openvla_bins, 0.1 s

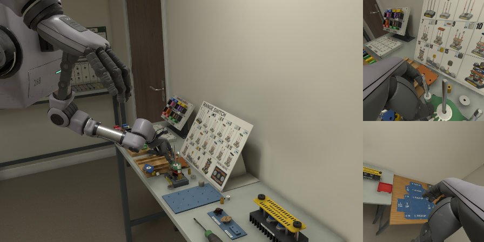R -156 -50 617, 4 94 33, 99 0 -12, 96, tips 15 -12 123, 26 105 124, 5 106 125, -16 106 122, -40 102 103. L -47 166 1532, 44 87 21, -10 28 -95, 13, tips 15 -26 125, 22 -65 126, 5 -43 73, -11 -40 65, -27 -38 59. Base. Camera 752, -4 -94 -33

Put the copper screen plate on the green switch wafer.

128 128 128 128 128 128 255 128 128 128 128 128 128 128 128 128 128 128 128 128 128 128 128 128 128 128 128 128 31 128 128 128 128 128 128 128 128 129 128 128 128 128 128 128 128 128 128
